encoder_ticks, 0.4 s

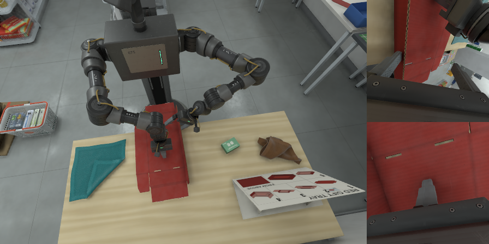R joints 92 -4 -109 81 -69 -14 -5, 575 11 17, 32 0 -95, 0 -100 0, 0. L joints 93 46 -107 123 -33 5 -14, 439 98 110, 0 -70 -71, 0 -71 70, 110. Torso joints 678. Base. Camera 874 98 995, -45 5 -89, 15 99 -2
3091,2006,803,2965,1262,1892,1989,0,3106,2568,835,3448,1670,2107,1888,110,678,0,0,2048

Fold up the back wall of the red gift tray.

3081,2003,797,2954,1269,1893,1980,0,3104,2580,833,3444,1669,2119,1875,110,678,0,0,2048
